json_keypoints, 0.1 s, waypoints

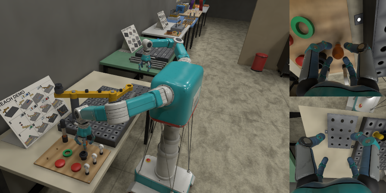R 395 -315 179, 0 1 -100, 54 84 1, 80, tips 0 -47 123, 47 0 123, 0 47 123, -47 0 123. L 367 517 9, 1 0 -100, 60 -80 1, 42, tips 0 28 123, 27 0 123, 0 -28 123, -28 0 123. Base. Camera -276 1207 868, 34 -79 -50, -90 -43 7
{"right": {"points": [394.4, -315.4, 298.8, 367.7, -356.9, 178.5, 422.1, -272.6, 179.2], "thumb": [0.0, -46.7, 123.3], "index": [46.9, 0.0, 122.7], "middle": [0.0, 47.1, 122.9], "ring": [-47.2, 0.0, 123.0]}, "left": {"points": [365.9, 516.5, 129.5, 386.0, 491.9, 9.6, 348.4, 541.6, 9.3], "thumb": [0.0, 28.2, 123.0], "index": [27.1, 0.0, 122.8], "middle": [0.0, -27.5, 123.1], "ring": [-27.7, 0.0, 123.2]}, "base": [0.0, 0.0, 0.000]}

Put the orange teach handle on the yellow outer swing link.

{"right": {"points": [394.7, -316.5, 298.7, 367.5, -356.9, 178.1, 422.5, -273.0, 179.3], "index": [48.3, 0.0, 122.5], "middle": [0.0, 47.0, 122.8], "ring": [-47.3, 0.0, 122.9]}, "left": {"points": [365.4, 516.4, 128.1, 385.5, 492.0, 8.3, 348.2, 541.4, 7.9], "index": [27.4, 0.0, 122.6], "middle": [0.0, -27.4, 123.4], "ring": [-27.6, 0.0, 123.6]}, "base": [0.2, 0.0, -0.001]}
